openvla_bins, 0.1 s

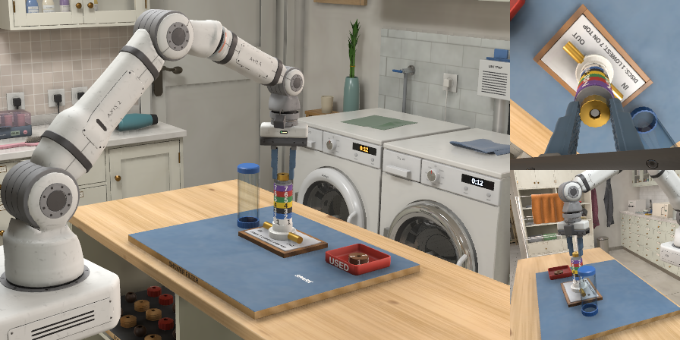R 68 9 1938, -1 97 25, -100 -3 7, 29. Camera 683, 1 -97 -25

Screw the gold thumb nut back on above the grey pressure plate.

128 128 128 128 169 138 44
